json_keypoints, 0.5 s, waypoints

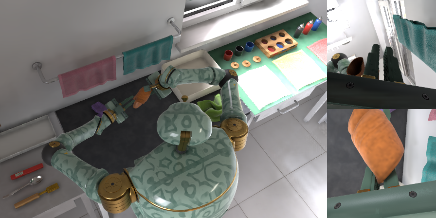R 465 -98 299, 44 25 -86, 84 23 50, 8. L 520 -38 208, 27 -96 4, 83 25 50, 9. Base. Camera -289 329 1451, 46 -32 -83, -49 -87 6
{"right": {"points": [411.4, -127.7, 402.7, 453.1, -101.0, 292.4, 476.5, -94.7, 306.3]}, "left": {"points": [488.5, 77.4, 202.8, 532.5, -34.5, 214.9, 508.3, -41.8, 200.4]}, "base": [0.0, 0.0, 0.000]}

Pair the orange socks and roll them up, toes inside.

{"right": {"points": [411.4, -127.7, 402.7, 454.4, -100.7, 293.3, 475.1, -95.1, 305.6]}, "left": {"points": [479.7, 101.1, 208.1, 523.4, -10.9, 221.2, 498.9, -18.3, 206.4]}, "base": [0.0, 0.1, 0.000]}
